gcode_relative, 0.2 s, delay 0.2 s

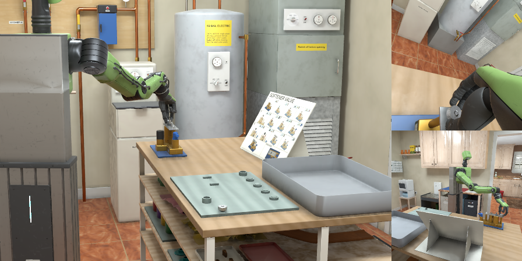R 733 -380 955, -4 -11 -99, 95 -31 -1, 24, tips 15 27 125, 24 64 126, 6 66 126, -10 40 66. Base. Camera -1938 -566 1401, 98 2 -18, 2 -100 0

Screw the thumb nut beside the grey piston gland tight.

G91 G1 X0.0 Y0.0 Z0.0 A0.0 B0.0 C0.0 S4.1
M100 (thumb) 4.4 30.1 -16.2
M100 (index) -2.9 -15.1 -6.4
M100 (middle) -1.0 -14.3 -7.3
M100 (ring) 0.0 0.0 -3.1
